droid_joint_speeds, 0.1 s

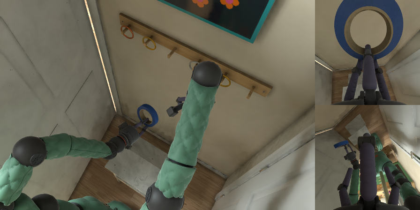R joints -22 41 -9 40 -21 115 14, 563 -128 1433, 0 0 -100, 0 -100 0, 102. L joints -6 -15 76 92 5 -43 10, 580 89 1083, 93 -17 -33, 3 -85 53, 23. Torso joints 295. Camera 165 -216 2233, 40 24 -88, 54 -84 2

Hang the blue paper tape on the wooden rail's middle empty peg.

[0.00, 0.00, 0.00, 0.00, 0.00, 0.00, 0.00, 0.00, -0.12, -0.07, -0.11, -0.15, 0.27, -0.29, -0.26, 1.00, 0.000]
